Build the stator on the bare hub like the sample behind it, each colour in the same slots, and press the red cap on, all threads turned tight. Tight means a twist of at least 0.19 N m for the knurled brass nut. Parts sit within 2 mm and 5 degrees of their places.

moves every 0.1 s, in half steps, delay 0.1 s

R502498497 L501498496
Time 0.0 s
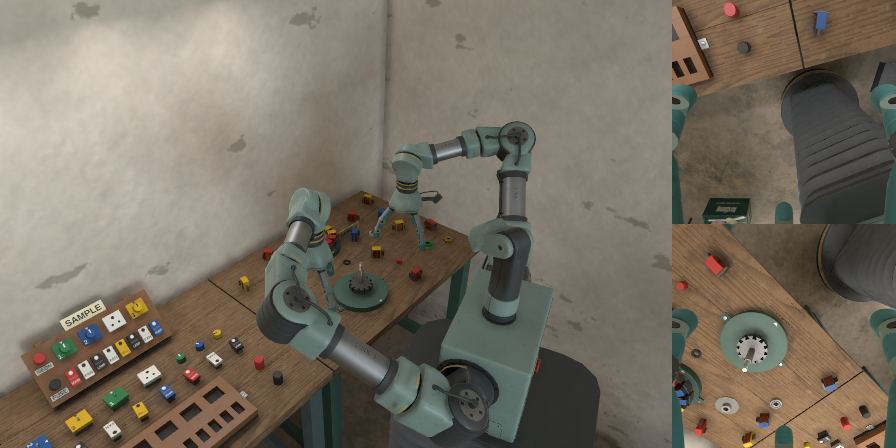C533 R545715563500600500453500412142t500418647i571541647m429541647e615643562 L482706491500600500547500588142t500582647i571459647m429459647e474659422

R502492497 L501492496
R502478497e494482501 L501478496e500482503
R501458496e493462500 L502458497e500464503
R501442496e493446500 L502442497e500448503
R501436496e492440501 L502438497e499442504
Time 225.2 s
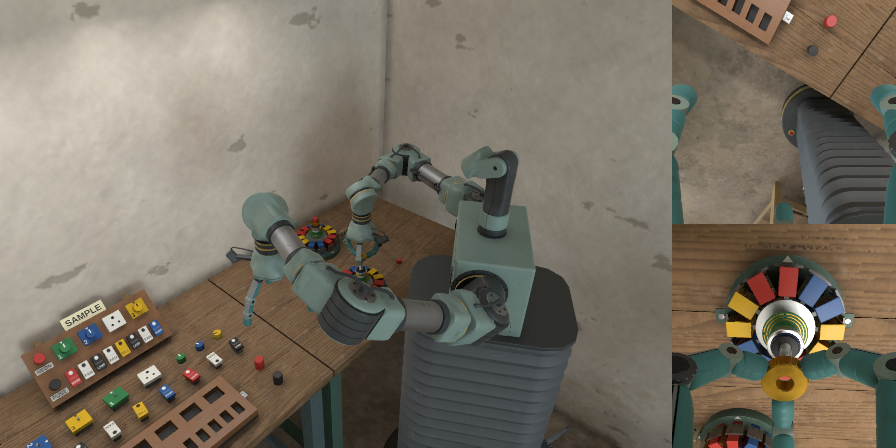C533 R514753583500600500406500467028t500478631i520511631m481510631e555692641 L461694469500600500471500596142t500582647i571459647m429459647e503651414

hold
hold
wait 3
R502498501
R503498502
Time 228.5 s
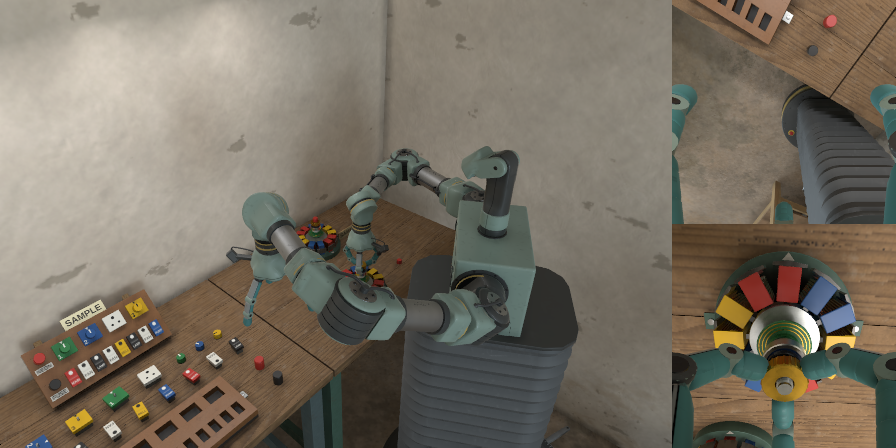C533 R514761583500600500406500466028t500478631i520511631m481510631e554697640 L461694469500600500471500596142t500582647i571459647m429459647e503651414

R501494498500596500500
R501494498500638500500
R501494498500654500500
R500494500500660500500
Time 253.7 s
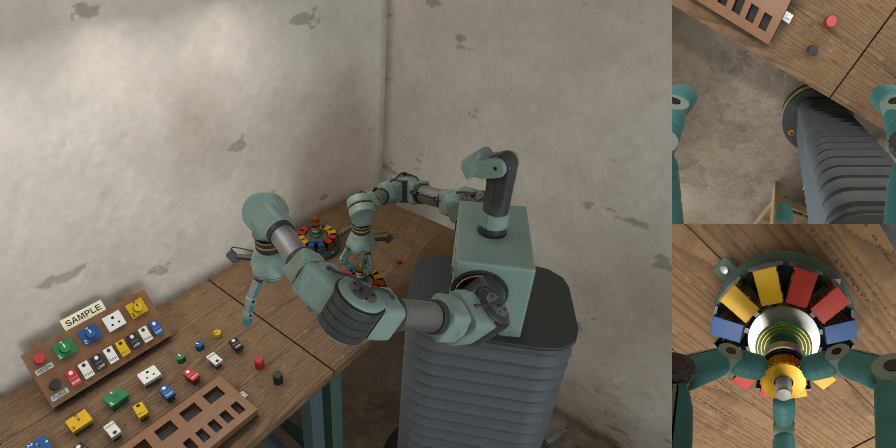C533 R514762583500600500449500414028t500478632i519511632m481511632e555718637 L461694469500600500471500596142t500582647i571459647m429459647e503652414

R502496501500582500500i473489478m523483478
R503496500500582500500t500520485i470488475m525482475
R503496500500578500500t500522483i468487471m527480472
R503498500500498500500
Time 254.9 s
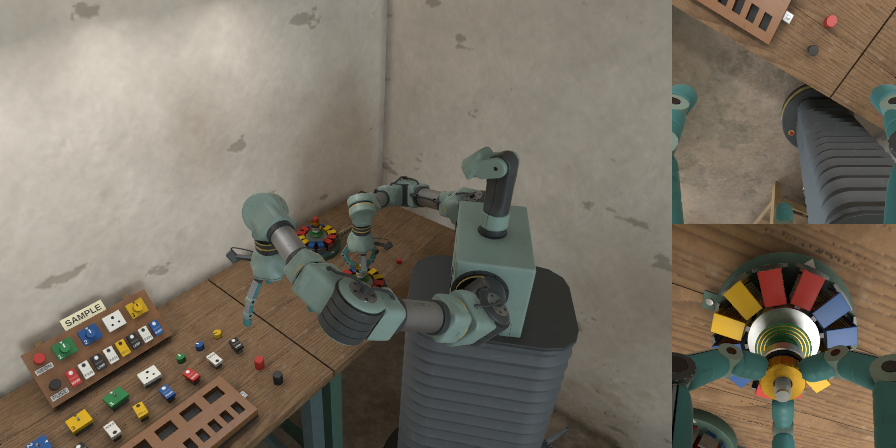C533 R514762582500600500419500441028t500478632i518511632m480511632e555722636 L461694469500600500471500596142t500582647i571459647m429459647e503652414

R499496504500534500500
hold
hold
R500496503499504502500i466490470m525478471
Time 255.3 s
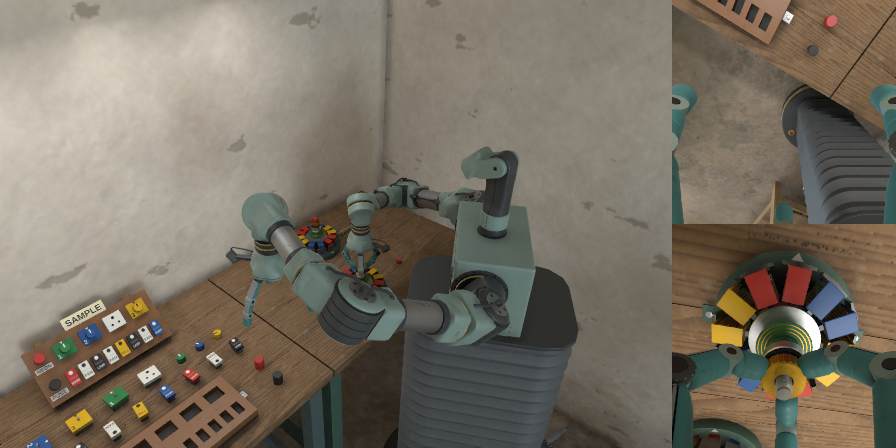C533 R514762583501600500410501455027t500478632i520509632m483512632e555723636 L461694469500600500471500596142t500582647i571459647m429459647e503652414

hold
hold
hold
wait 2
Ri466491470e496478505
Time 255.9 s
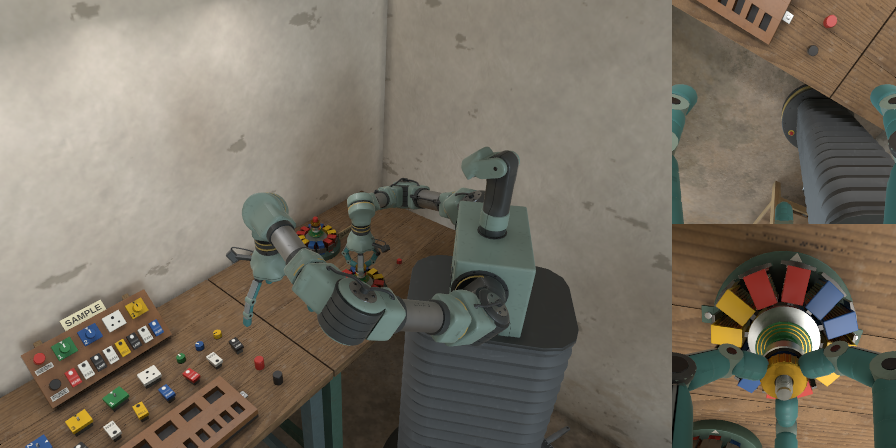C533 R514762583500600500410500456027t500478632i520510632m483512632e556723636 L461694469500600500471500596142t500582647i571459647m429459647e503652414

Re497464510
Re498452513
hold
Ri465492470m525477472
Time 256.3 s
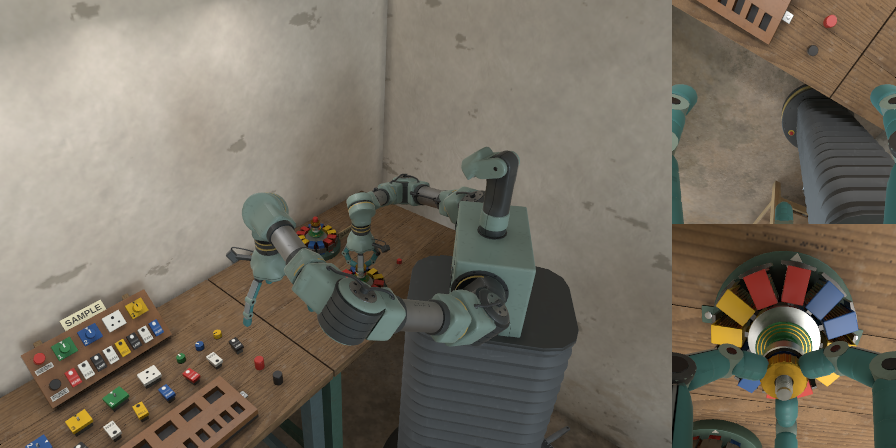C533 R514762583500600500410500456027t500478632i520510632m483512632e555720637 L461694469500600500471500596142t500582647i571459647m429459647e503652414

hold
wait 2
Rt500515490i473493481m520484482
R500494503t500504498i492498497m505495497
R500490503t500499500i500500501m499500500
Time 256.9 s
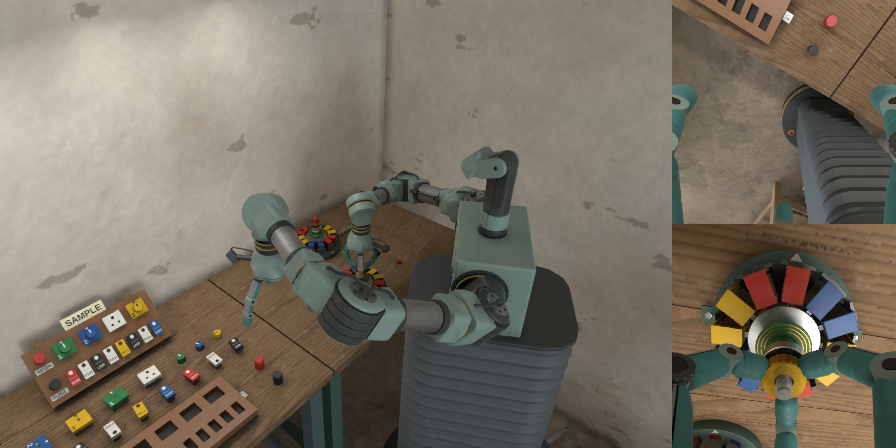C533 R514762583500600500410500456027t500478632i520510632m483512632e556717638 L461694469500600500471500596142t500582647i571459647m429459647e503652414

R502486501m499500500
R502474501t500499499i500501499m499501500
R505460504500498500500t500498499i501501498m498501499
R522452521500490500500m498501500
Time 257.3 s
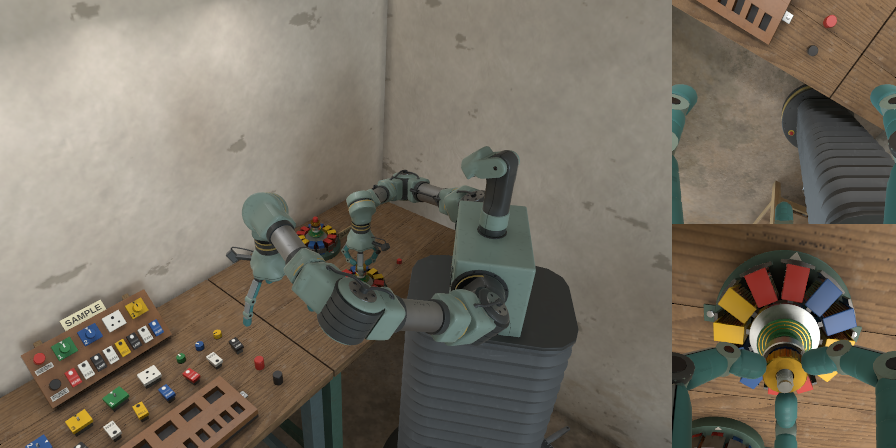C533 R514760583500600500410500457031t500476632i522511633m482513633e555716638 L461694469500600500471500596142t500582647i571459647m429459647e503652414

R542452544500478500500
R569482574500464500500t500500501i500501500m498500500
R590514597500454500500
R602548611500446500500m499499500
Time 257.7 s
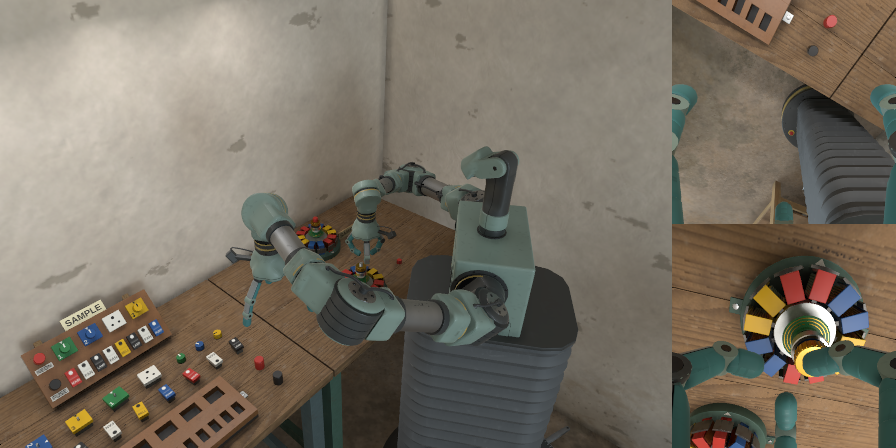C533 R520755590500600500415500447034t500475632i522512632m479513632e561711642 L461694469500600500471500596142t500582647i571459647m429459647e503652414

R607564615500444500500
R603572612500444500500
R600574607501448498500
R590570597503452500500
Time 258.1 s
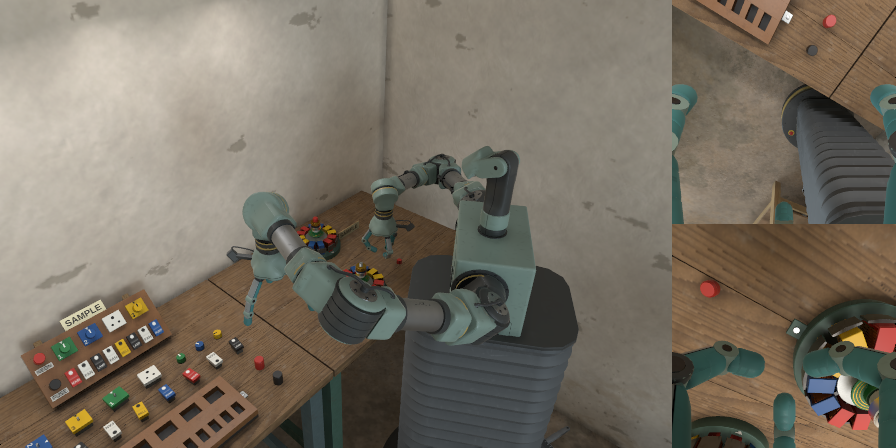C533 R535765608500600499434499425034t500475632i522512632m479513632e588708650 L461694469500600500471500596142t500582647i571459647m429459647e503652414

R581564585502458501500
R567556570502464501500
R554548555500472500500
R537540538500482500500
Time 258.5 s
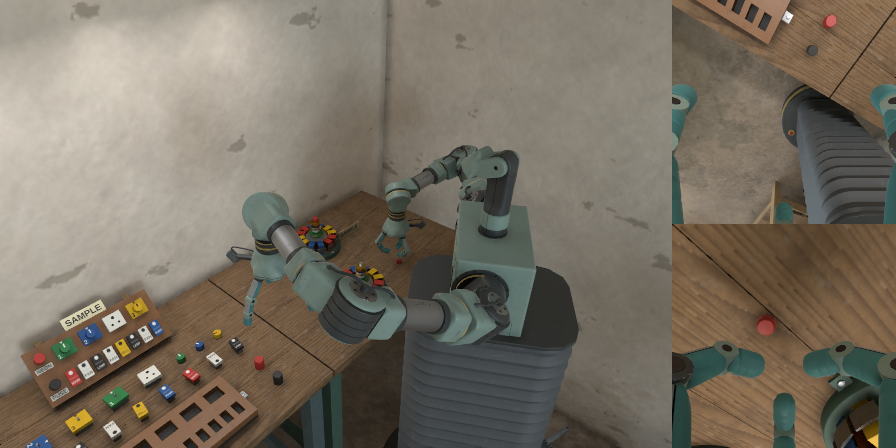C533 R547775621500600500453500412034t500475632i522512632m479513632e608700651 L461694469500600500471500596142t500582647i571459647m429459647e503652414

R522532521500490500500
R513520510
R506510502
hold
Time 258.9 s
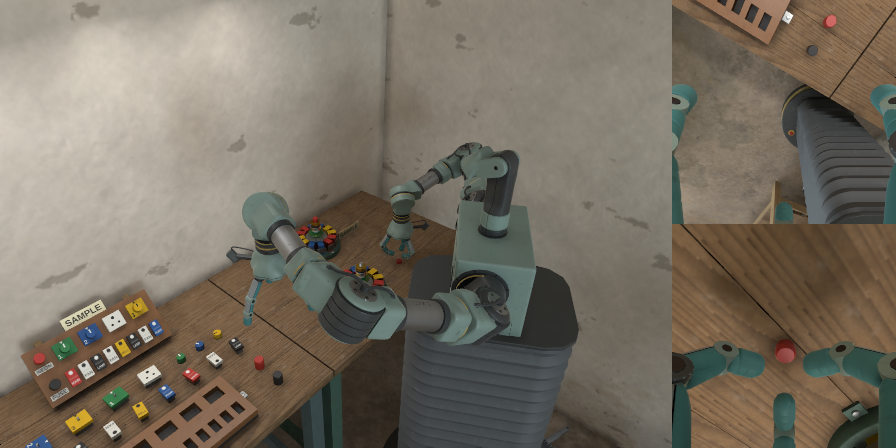C533 R551780625500600499458499409034t500475632i522512632m479513632e612698650 L461694469500600500471500596142t500582647i571459647m429459647e503652414

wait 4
R500496497
hold
hold
hold
R501508496t500503500i497499500m502498500
R501520496502502501500t500502499i497499499m502498499
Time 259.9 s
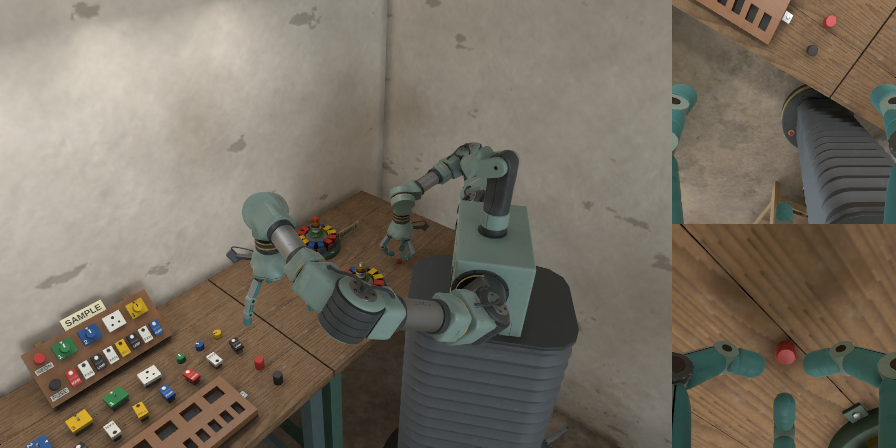C533 R551780625500600499458500409034t500475632i522512632m479513632e612698650 L461694469500600500471500596142t500582647i571459647m429459647e503652414

R501536496t500502500i498499500m502499500
R502544497t500501499i498499499m503499499
R502540497t500501501i499500501m501500501
R501530498t500501499i497499499m502499499
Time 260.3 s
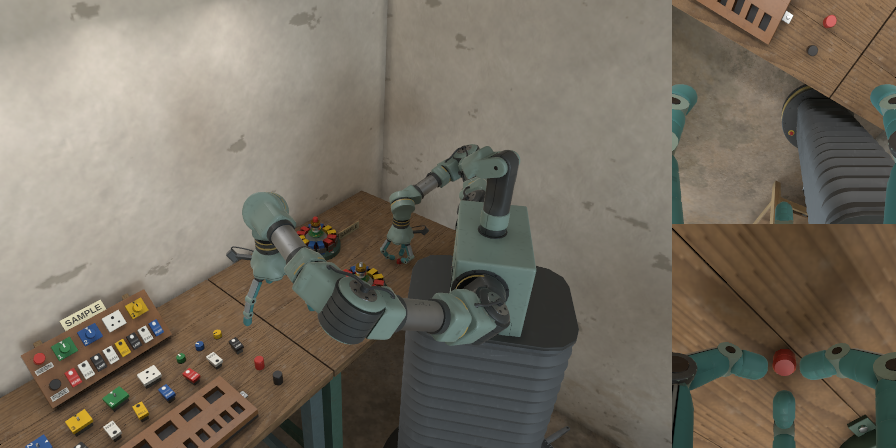C533 R551786624500600500458500409028t500478632i519511632m481511632e611700650 L461694469500600500471500596142t500582647i571459647m429459647e503652414

R501516498500498500500t500502501i498499501m502499501
R502508497t500504501i496498501m504498501
Rt500504501i497498501m503498501
Rt500504500i496497500m504497500
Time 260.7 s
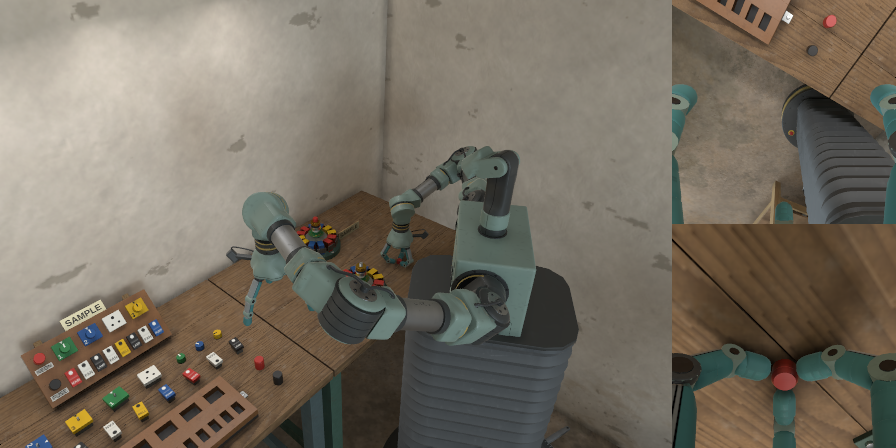C533 R551789624500600500458500409022t500481633i516509633m484510633e610701650 L461694469500600500471500596142t500582647i571459647m429459647e503652414

Rt500504500i495497500m505497500
Rt500502500i498499500
Rt500501498i497498497m503498497
Rt500504496i494496494m506496494
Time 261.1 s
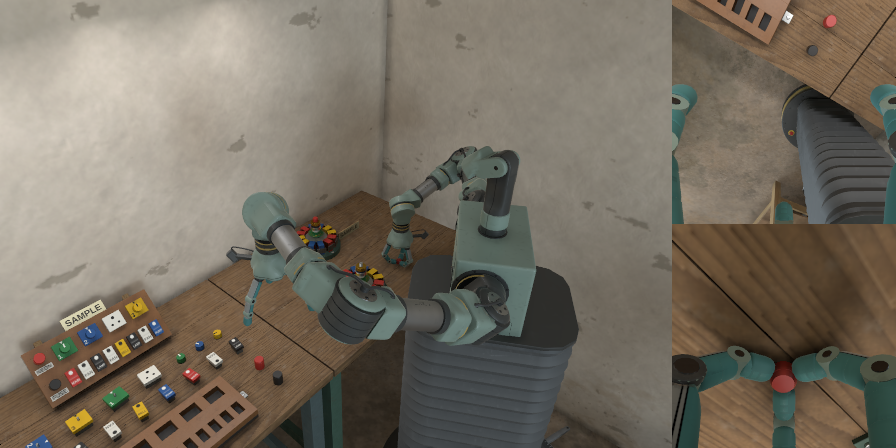C533 R551789624500600500458500409016t500483633i514508634m487508634e610701650 L461694469500600500471500596142t500582647i571459647m429459647e503652414

Rt500506495i491495493m509495492
Rm508496494
R501494498i492496495
R501482498t500505497m507496495
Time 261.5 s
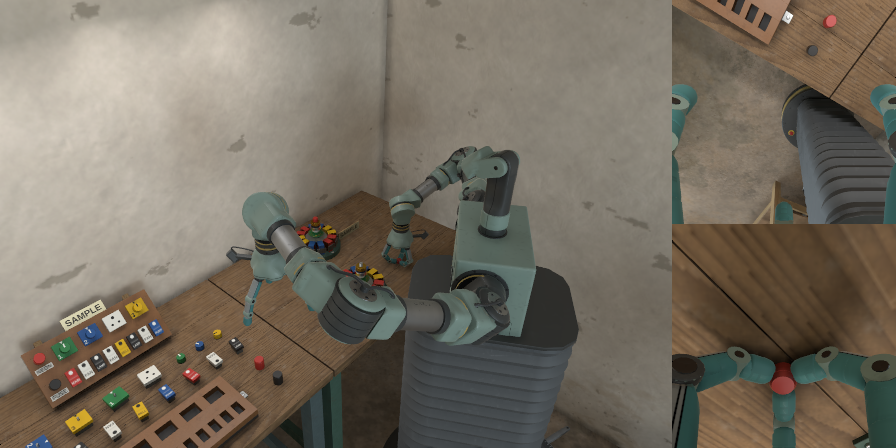C533 R551789624500600500458500409014t500484631i513507632m488507632e610701650 L461694469500600500471500596142t500582647i571459647m429459647e503652414

R498464493
R484438478
R465416456
R440400430
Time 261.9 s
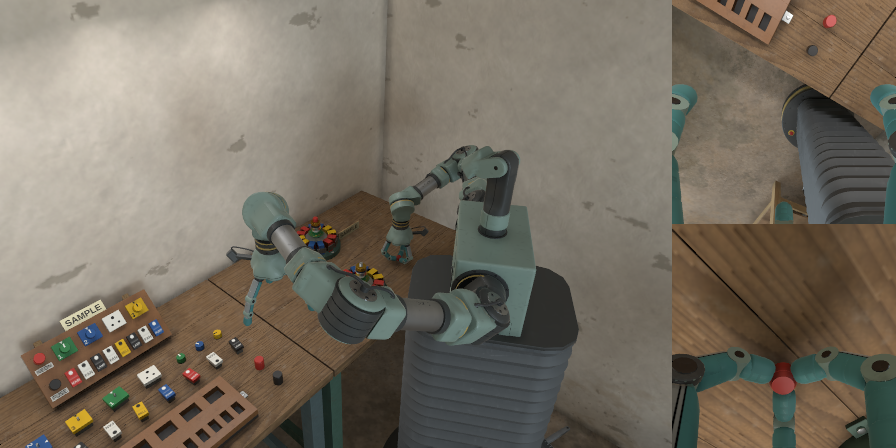C533 R550784623500600500458500409014t500484631i513507632m488507632e610700650 L461694469500600500471500596142t500582647i571459647m429459647e503652414

R421394409e393538503
R407394393
R402396387
R402400384
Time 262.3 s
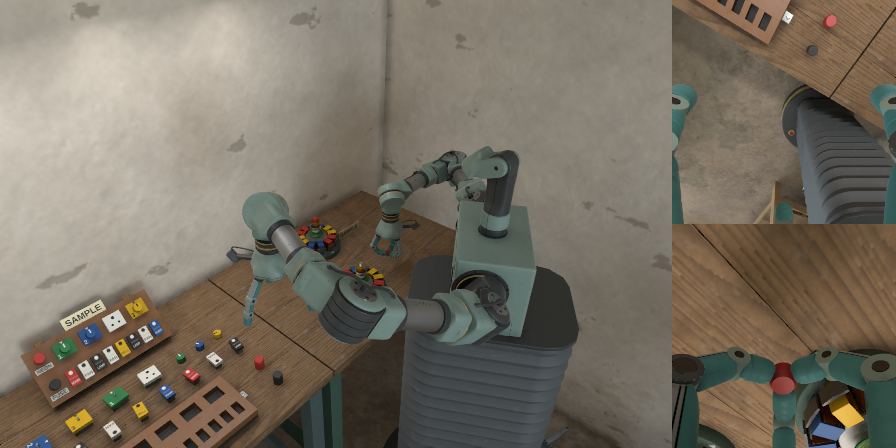C533 R538769610500600500458500409014t500484631i513507632m488507632e598705651 L461694469500600500471500596142t500582647i571459647m429459647e503652414

R405406387
R413418393
R422432404
R434456418
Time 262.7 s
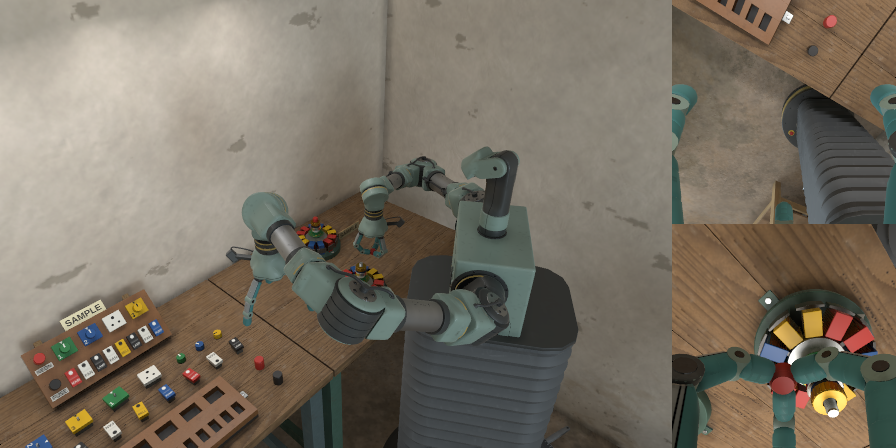C533 R523755593500600500458500409014t500484631i513507632m488507632e571708646 L461694469500600500471500596142t500582647i571459647m429459647e503652414

R446478435
R465500456
R482514477
R494516491
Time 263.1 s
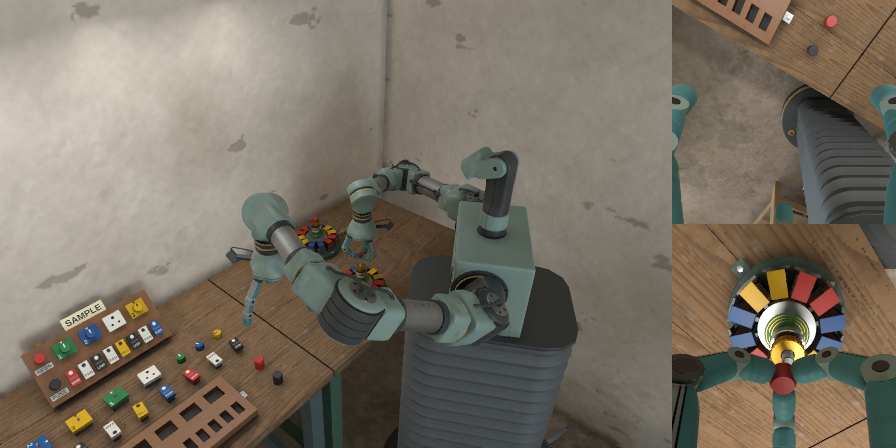C533 R515752583500600500458500409014t500484631i513507632m488507632e555707640 L461694469500600500471500596142t500582647i571459647m429459647e503652414

hold
hold
hold
hold
hold
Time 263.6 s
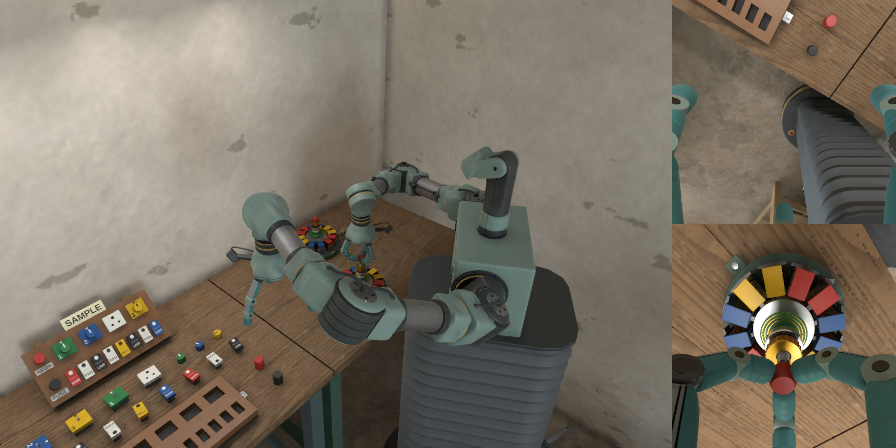C533 R514754583500600500458500409014t500484631i513507632m488507632e553709639 L461694469500600500471500596142t500582647i571459647m429459647e503652414

hold
hold
R504498501
hold
Ri491496495m507495496
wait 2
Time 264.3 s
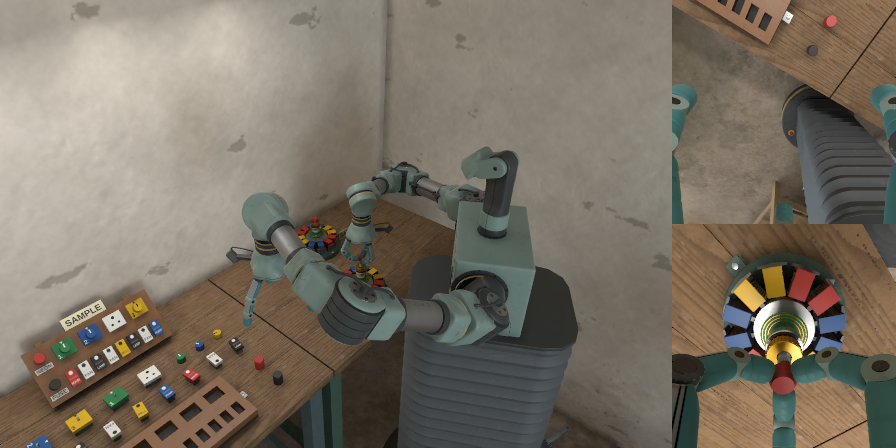C533 R514754583500600500458500409014t500484631i513507632m488507632e554709639 L461694469500600500471500596142t500582647i571459647m429459647e503652414

R501506498
R502514497
R502518497
R504518498
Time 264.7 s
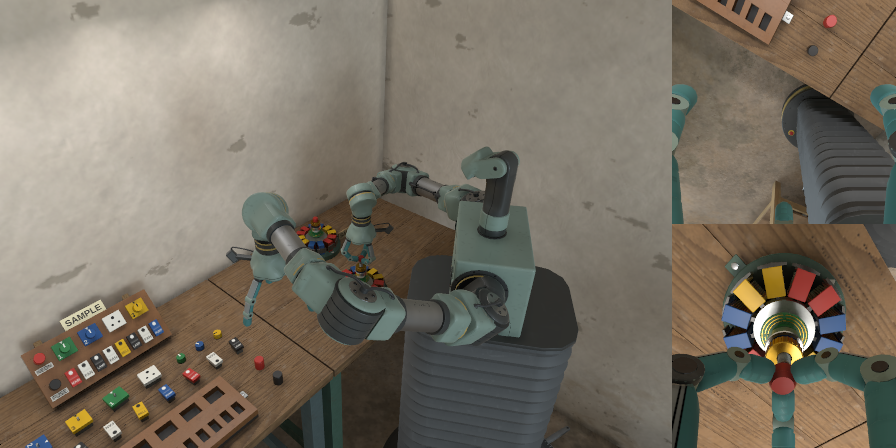C533 R514755583500600500458500409014t500484631i513507632m487507632e554709639 L461694469500600500471500596142t500582647i571459647m429459647e503652414

R503512500
hold
hold
hold
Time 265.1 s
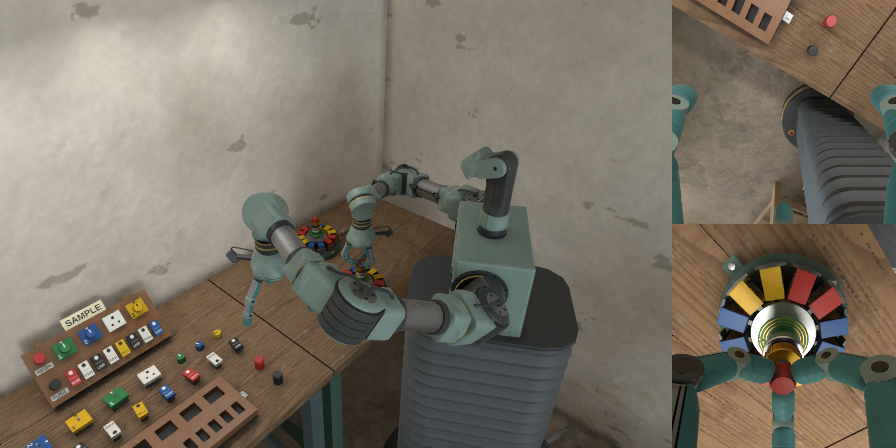C533 R514757582500600500458500409014t500484631i513507632m487507632e554711639 L461694469500600500471500596142t500582647i571459647m429459647e503652414

hold
R503502500t500510494i486491489m515491488
R503508500t500517488i478487479m523487478
R503510500t500520486i475485475m525485474
R503510500t500520485i474486474
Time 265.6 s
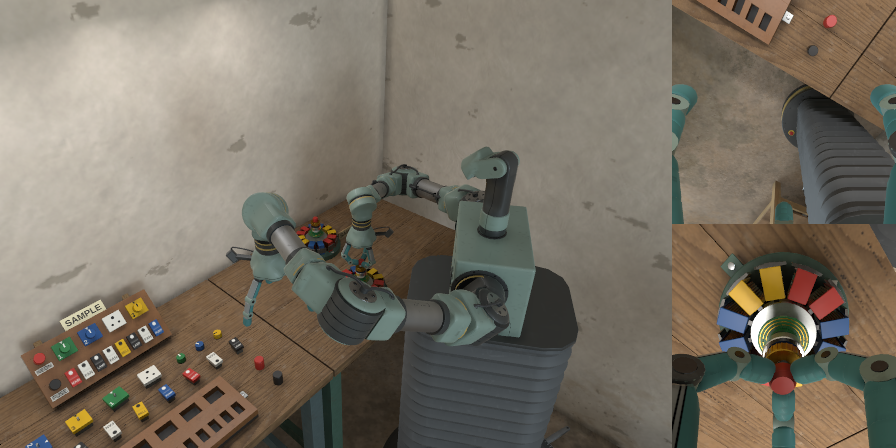C533 R514758582500600500458500409014t500484631i513507632m488507632e554711639 L461694469500600500471500596142t500582647i571459647m429459647e503652414

R503510500
R503510500
R503512500
R503514500
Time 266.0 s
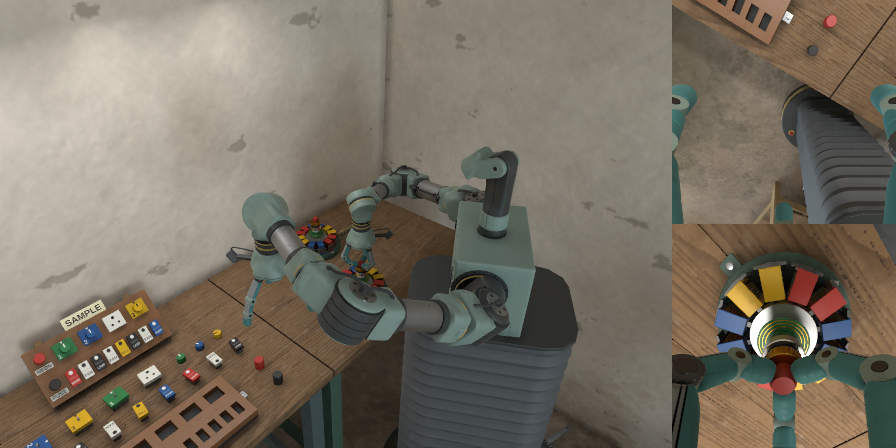C533 R514759583500600500458500409014t500484631i513507631m488507632e555712639 L461694469500600500471500596142t500582647i571459647m429459647e503652414

R503518500
R503520500
hold
hold
hold
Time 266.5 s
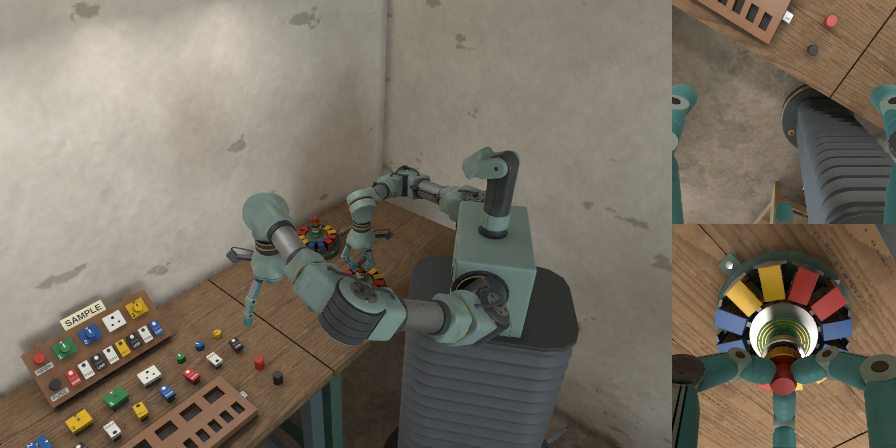C533 R514759583499600500458500409014t500484631i513507631m488508631e555713639 L461694469500600501471500596142t500582647i571459647m429459647e503652414

R503512500
R503506500
R503502500
R503496500t500515490i479488483m521488482
R503494500t500505497i492495495m508495495
Rt500499500i500501500m499500500
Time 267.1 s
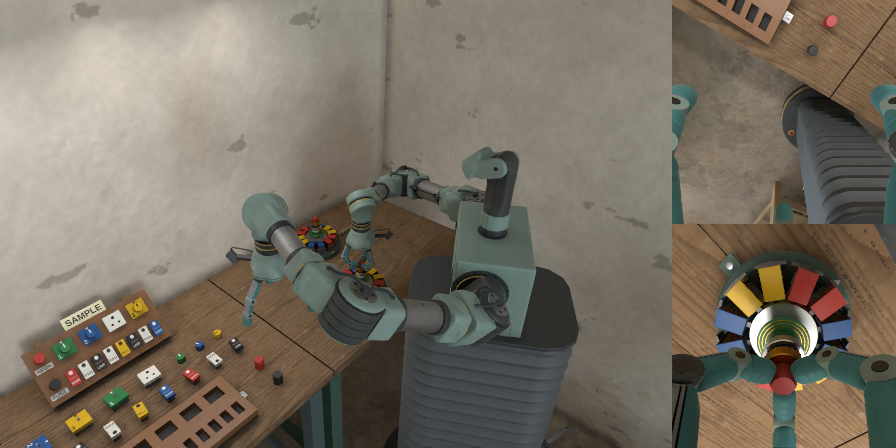C533 R514759583500600500458500409014t500484631i513507631m488507632e555712639 L461694469500600500471500596142t500582647i571459647m429459647e503652414

R503490500t500498500i502501500m498501500
R503486500t500500499i499500500m500500499
R503472500t500499499i500500499m500500499
R497458498t500494500i505503500m494503500
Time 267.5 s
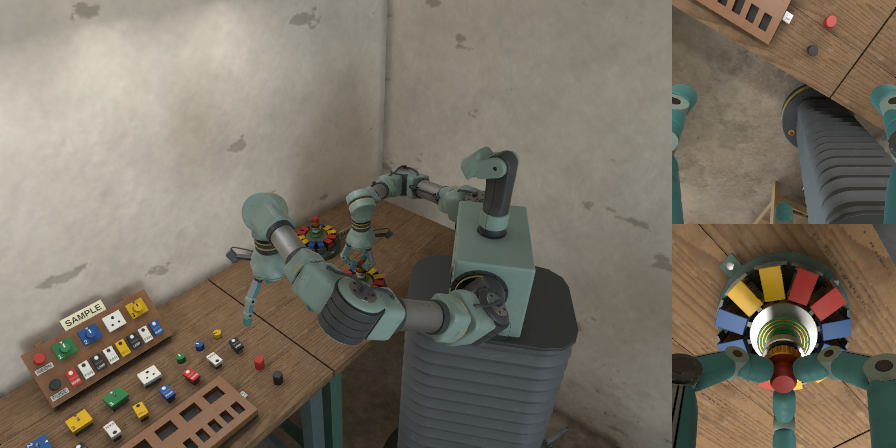C533 R514759583500600500458500409018t500482632i515508632m486508632e554712639 L461694469500600500471500596142t500582647i571459647m429459647e503652414

R475432494t500484502i515509500m485509500
R458414483i514508502m486508502
R481404458t500492502i509505502
R525406434i503502501
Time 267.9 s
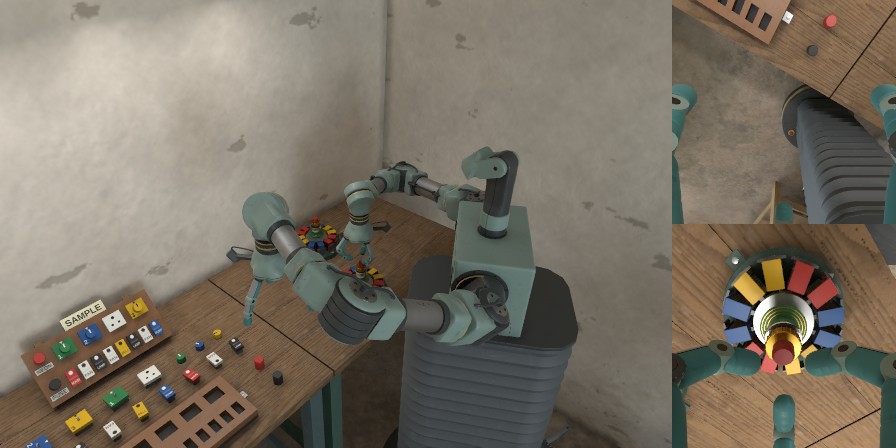C533 R511751582500600500458500409044t500469633i526514633m475515633e551707638 L461694469500600500471500596142t500582647i571459647m429459647e503652414

R573422425
R600440433
R604458451
R592470464
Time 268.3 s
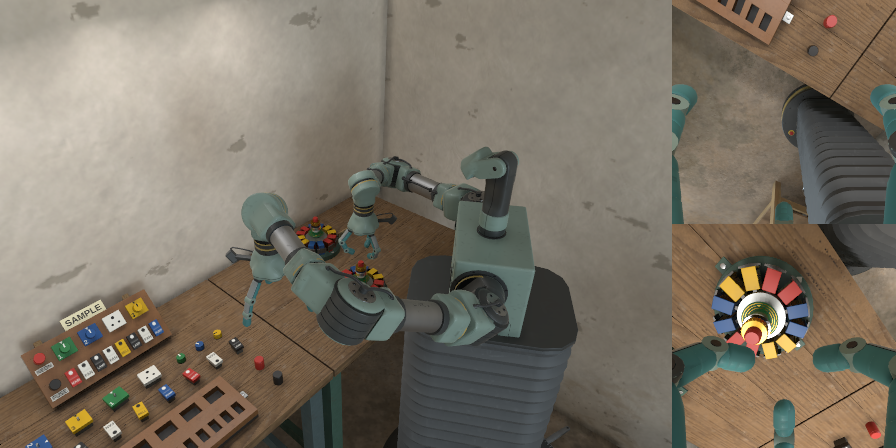C533 R517738572500600500458500409050t500467634i529516634m471517634e543701633 L461694469500600500471500596142t500582647i571459647m429459647e503652414

R568476479
R545480486
R525484494
hold
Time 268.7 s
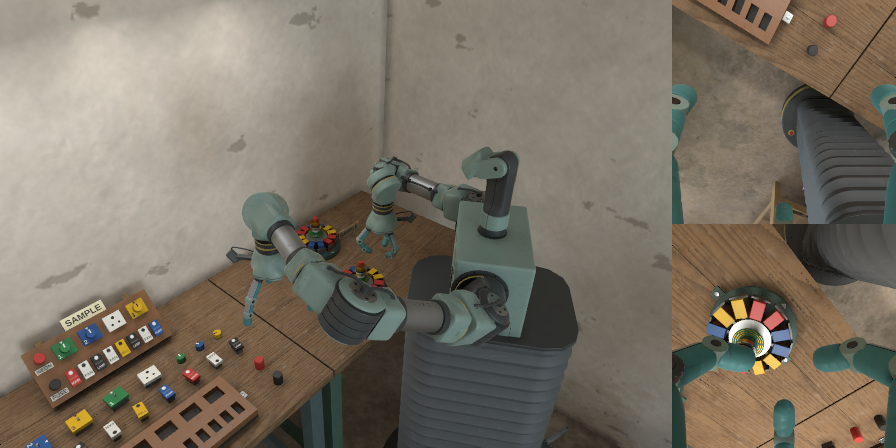C533 R529734568499600500458500409050t500467634i529516634m471517634e541700631 L461694469500600500471500596142t500582647i571459647m429459647e503652414

hold
hold
hold
R503498500
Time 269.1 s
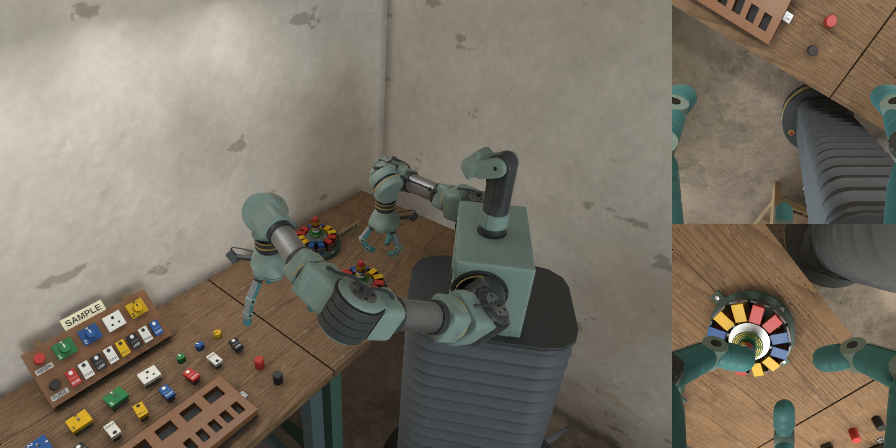C533 R531733567500600500458500409050t500467634i529516634m471517634e540700631 L461694469500600500471500596142t500582647i571459647m429459647e503652414

hold
hold
hold
hold
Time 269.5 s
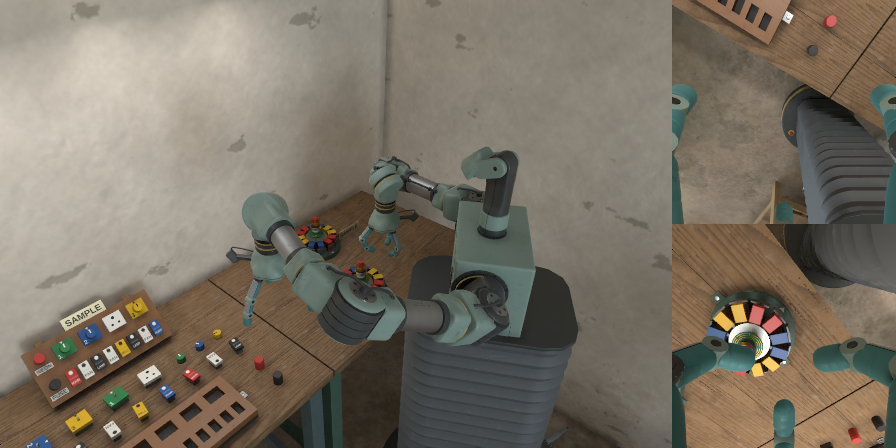C533 R531733567500600500458500409050t500467634i529516634m471517634e540700631 L461694469500600500471500596142t500582647i571459647m429459647e503652414

hold
hold
hold
hold
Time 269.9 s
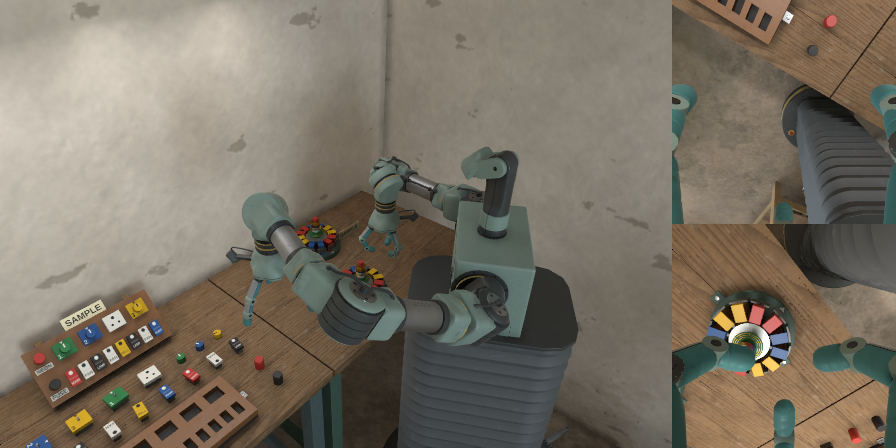C533 R531733567500600500458500409050t500467634i529516634m471517634e540700631 L461694469500600500471500596142t500582647i571459647m429459647e503652414

done
